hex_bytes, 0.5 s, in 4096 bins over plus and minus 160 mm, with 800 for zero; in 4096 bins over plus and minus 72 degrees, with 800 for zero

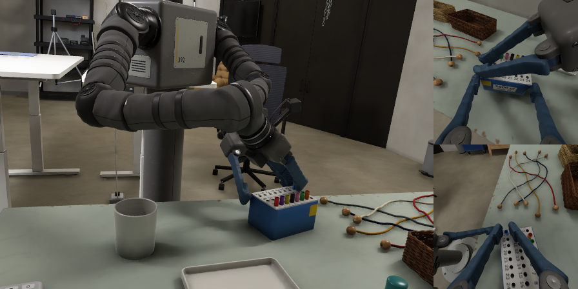R 198 281 761, 62 69 39, 53 0 -85, 15. L 141 313 757, 44 57 -69, -85 0 -53, 119. Camera 372, 2 27 96, 100 -8 0

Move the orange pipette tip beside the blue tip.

88A81777D800800800DF9800800800800800800210
